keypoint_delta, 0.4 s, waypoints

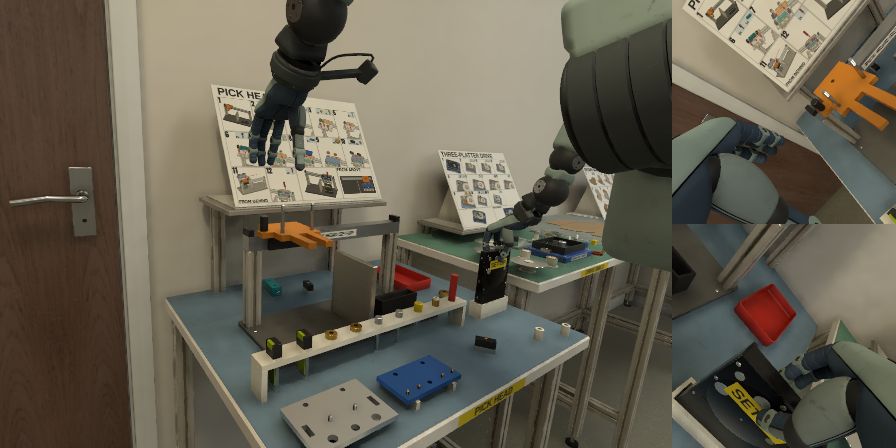R 411 254 910, 0 100 0, -59 0 81, 14, tips 13 27 104, 20 54 105, 5 54 105, -8 34 52. L -77 31 566, 0 100 0, 58 0 -81, 81, tips 13 10 103, 18 -89 104, 3 -89 105, -11 -90 102. Base. Camera 401, 1 21 98, 100 -5 0

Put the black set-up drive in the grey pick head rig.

R484448497491501512508500490t502523490i498488496m499487494r500500498 L500500499500500500500499500 B500500500
